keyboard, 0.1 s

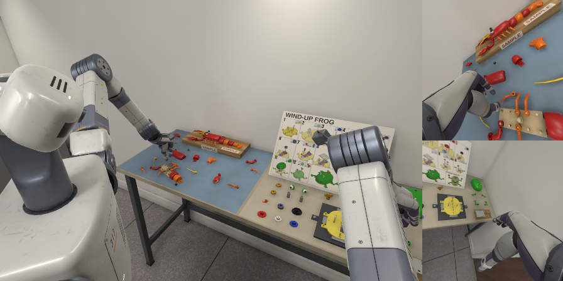R 314 396 364, 0 100 0, 96 0 29, 96, tips 15 -12 123, 21 106 124, 4 106 125, -13 107 122, -28 104 102. L -236 640 1029, -1 100 0, -37 0 -93, 10, tips 15 -29 125, 15 -64 126, 7 -44 74, -10 -41 66, -21 -39 60. Base. Camera 685, -2 48 88, 100 3 0

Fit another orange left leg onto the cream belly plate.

L> d3 f3 s1
